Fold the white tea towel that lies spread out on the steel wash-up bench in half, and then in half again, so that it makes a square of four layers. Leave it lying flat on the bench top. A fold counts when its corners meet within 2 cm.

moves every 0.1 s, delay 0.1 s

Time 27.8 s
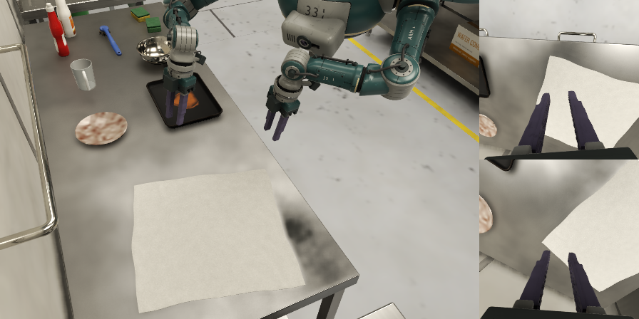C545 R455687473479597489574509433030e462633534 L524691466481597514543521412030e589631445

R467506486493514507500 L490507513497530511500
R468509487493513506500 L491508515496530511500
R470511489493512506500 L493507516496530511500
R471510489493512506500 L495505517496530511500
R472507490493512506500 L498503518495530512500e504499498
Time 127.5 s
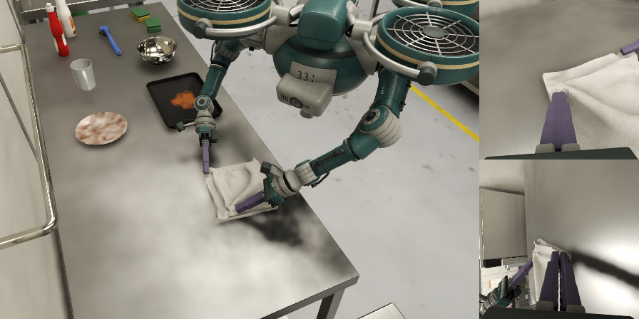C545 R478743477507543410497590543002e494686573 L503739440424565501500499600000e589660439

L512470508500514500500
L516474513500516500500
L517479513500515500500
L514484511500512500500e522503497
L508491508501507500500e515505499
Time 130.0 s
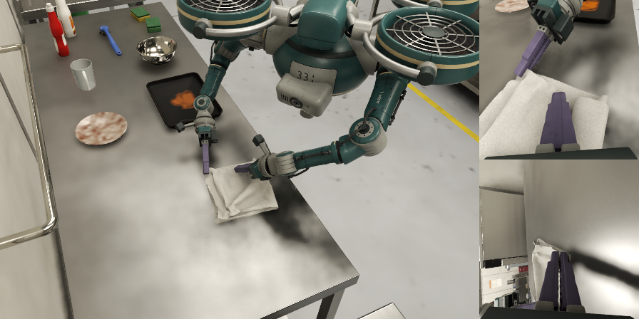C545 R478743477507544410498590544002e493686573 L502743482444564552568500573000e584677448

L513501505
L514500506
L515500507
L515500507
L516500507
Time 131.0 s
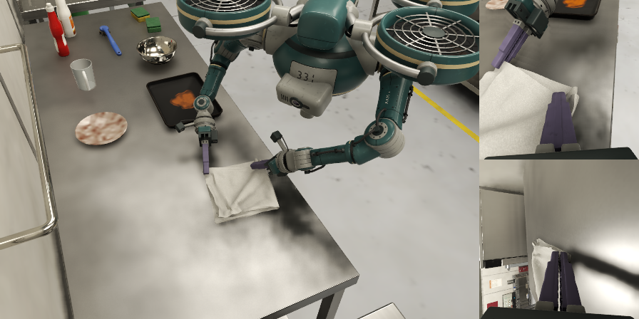C545 R478743477507544410498590544002e493686573 L516744488443564552568501573000e593672442

L514501507
L511501506
L507500503
L503499501
L501494500
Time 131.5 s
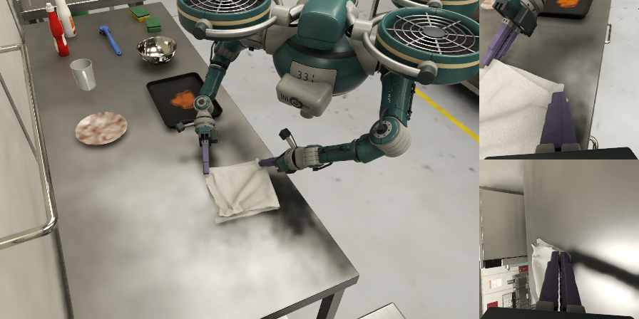C545 R478743477507544410497590544002e493686573 L522744491443564552568501573000e595670441

L500486500
L500478497500499500500
L500474493500498500500
L499474485500497500500
L497476479500497500500
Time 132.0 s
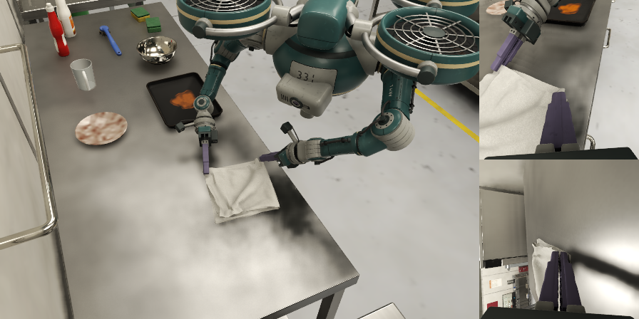C545 R478743477507544410497590544002e493686573 L522735489443564551566501575000e595660438

L496479476500497500500
L497483478501498500500
L497486481500498500500
L498489484500498500500
L498494491
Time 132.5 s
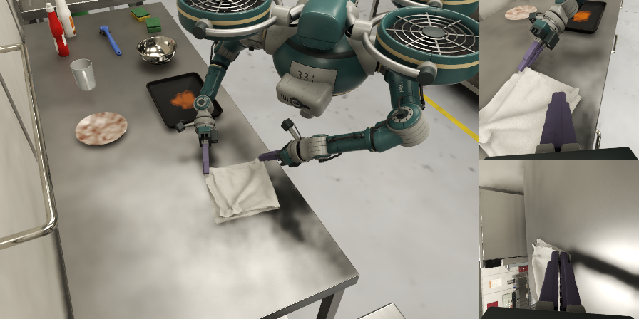C545 R478743477507544410498590544002e493686573 L520725478440564548563500578000e601657436

hold
hold
hold
L495501490500494500500
L489502478500488501500
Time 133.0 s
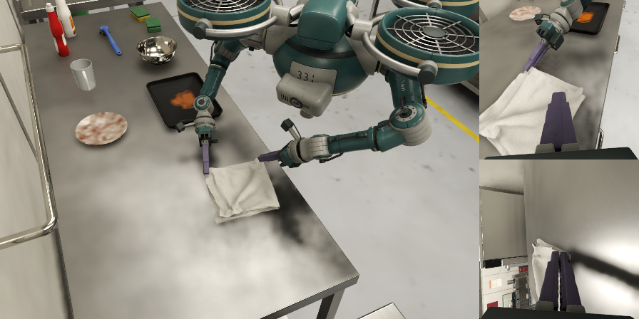C545 R478743477507544410498590544002e493686573 L519724475439564546560500580000e602657436

L483503465500481501500
L479505458501476501500
L476506455501471501500
L476508456501470501500
L475512456500472501500e463490509
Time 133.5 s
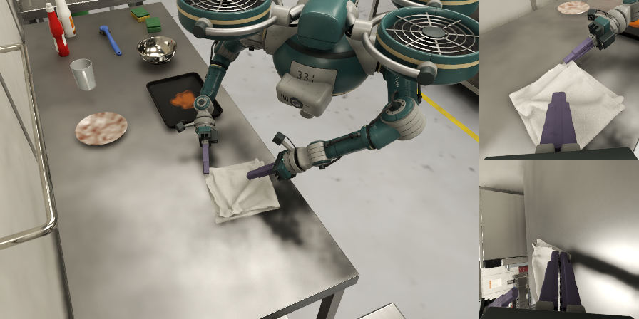C545 R478743477507544410497590544002e493686573 L508727455424563518522499598000e592651437

L475516458499476501500e469507510
L476520465499479501500e470515512
L478521473500482501500
L483519482500487500500
L488517487500491500500
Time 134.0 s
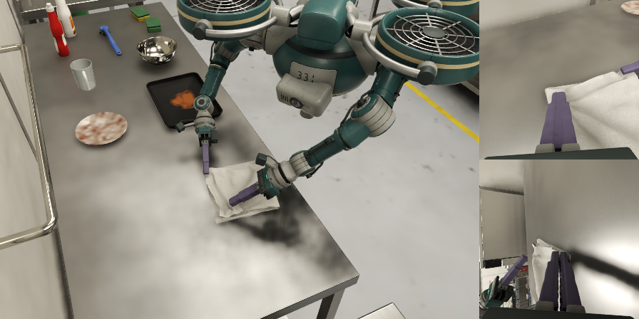C545 R478743477507544410498590544002e493686573 L496736439422561491488499599000e579657443

L491514491
L493513494
L494511494
L494509495
L494507495
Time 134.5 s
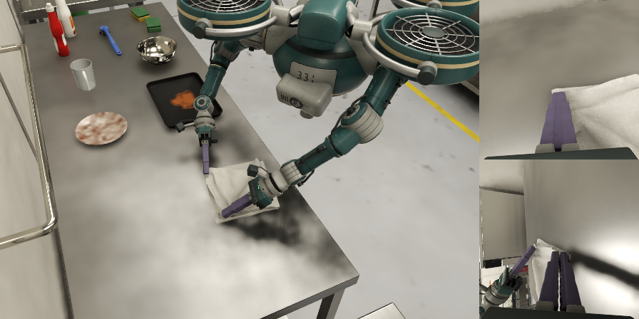C545 R478743477507544410498590544002e493686573 L492742435422561488484499599000e577665446

L495506496
L497504496
L498503497
hold
L500500500
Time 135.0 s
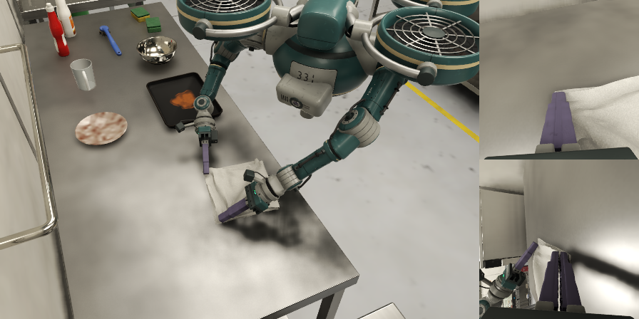C545 R478743477507544410498590544002e493686573 L490744434422561488484499599000e577670448

L501497500
L501493500
L502485499
L506478499
L514471498
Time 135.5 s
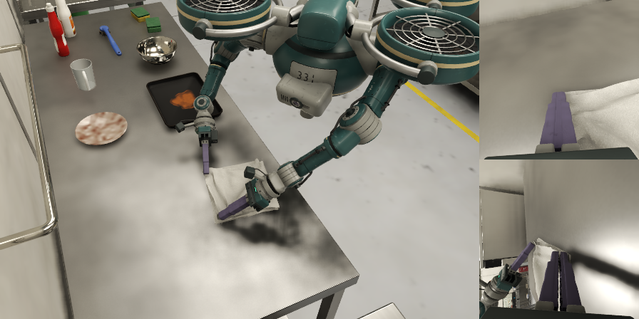C545 R478743477507544410497590544002e493686573 L491739434422561488484500599000e577662445

L520468498
L520472498
L517480498
L510490499500500500500
hold
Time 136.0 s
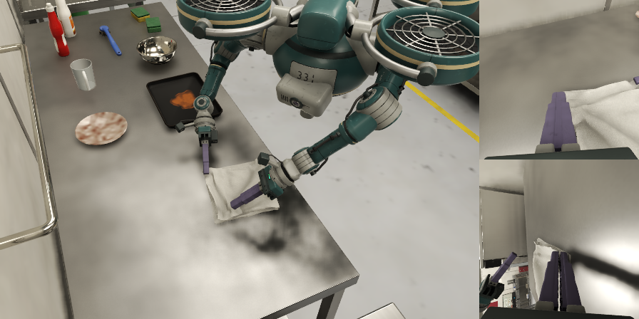C545 R478743477507544410498590544002e493686573 L500727432422561488484500599000e583648441

hold
L500500500
hold
R500501501500500501500
Re497497500
R499500500500500501516
R498498499
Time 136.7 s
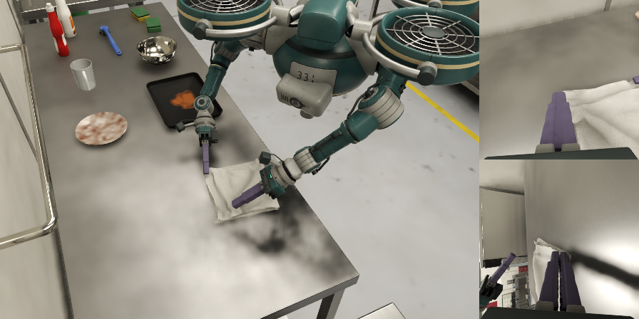C545 R478743477507543410497590543002e492686573 L500727432422561488484500599000e583648441

R499496498
R500495498e490493501
R500496499e491494500
R498498500e495497500
R497500501e499499500
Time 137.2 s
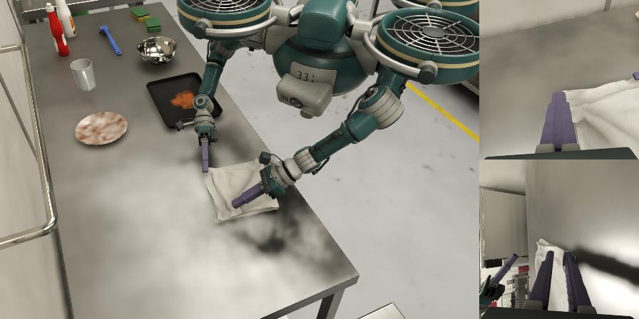C545 R477741476506544410496590544018e489684573 L500727432422561488484500599000e583648441

R494500502
R491500503
R489500504
R488500505
R486499506
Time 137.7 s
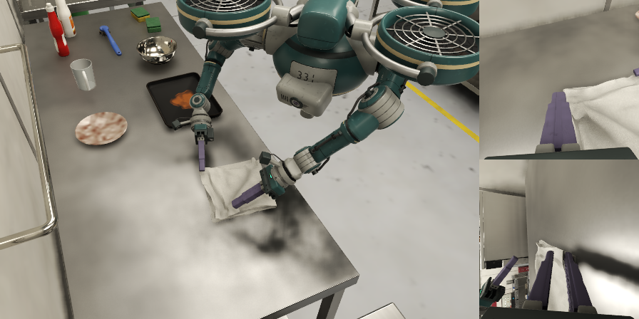C545 R473741478507544410496590543018e489683573 L500727432422561488484500599000e583648441

R486496506
R487493505
R489490504
R492486503
R496487502
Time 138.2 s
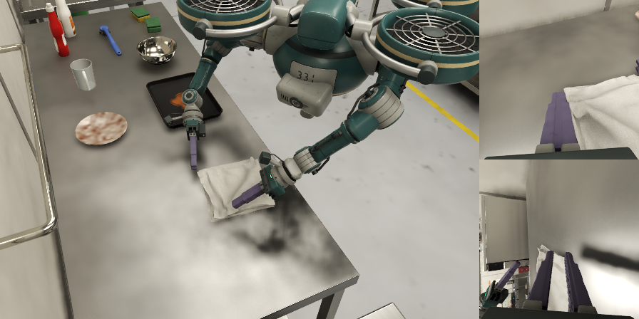C545 R467738480507544410496590544018e486680574 L500727432422561488484500599000e583648440

hold
hold
R500500499
hold
R499499500500500501516 L501500499500500500524
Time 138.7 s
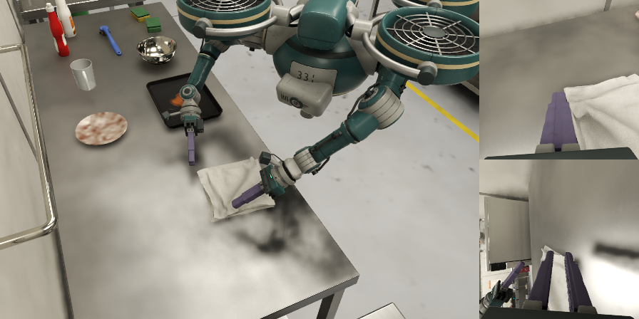C545 R467735481507544410496590544018e486679575 L500727432422561488484500599000e583648441

R498496502500499503500 L505498497500501501500
R497493505500497507532 L511495494500503503540
R496490508499494511500 L517493492499505504540
R494488509499493514540 L520491490499506505540
R493485510499492515500 L523489489500507507540
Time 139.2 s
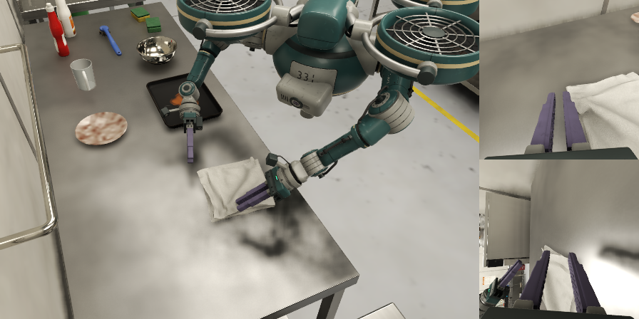C545 R465732483506544410484589543039e487676577 L505724430419558491489500599021e595652437

R493485510498492516536 L524489488500507507540
R493486510498493515500 L524490487499506506540
R494488508499494512500 L520492488499505505537
R495490506499495509500 L515494491499504504500
R496493504499496507500 L511495494499503503500
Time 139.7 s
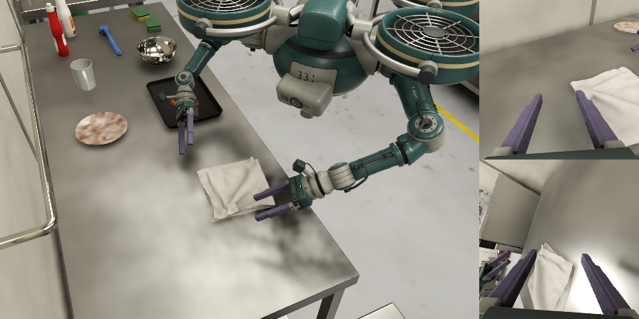C545 R462725488506545411457582538080e489673580 L516720423413550499499500600066e617668439

R498496503499498504500 L506496497
L502498498
R500500500 L499499500500500501500
hold
hold
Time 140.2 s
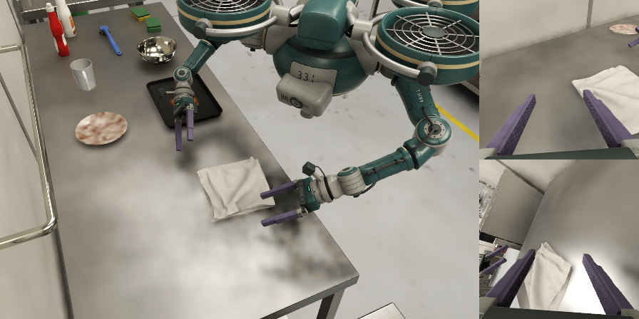C545 R461724489507544410452580536080e490673580 L518718422412547501501501600080e619670440

L500500500
R504500495500499502480 L502501504501500500480
R511500487500496506500 L504503511501501499500
R520501477500491511460 L507506520500502498460
R527501468499487515500 L510508527500502498500
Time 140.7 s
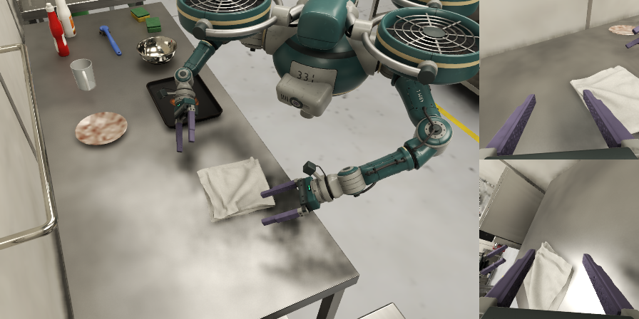C545 R464724485508545411446577534079e488673579 L519719425412548502502500600073e621669440

R531502462499484519460 L511510532500503498460
R533503458499482522460 L511511534500504497460
R528503463499484520460 L509510529500504497460
R518502474499488515460 L506508519500502498460
R511502483500491511461 L504506512500502498467
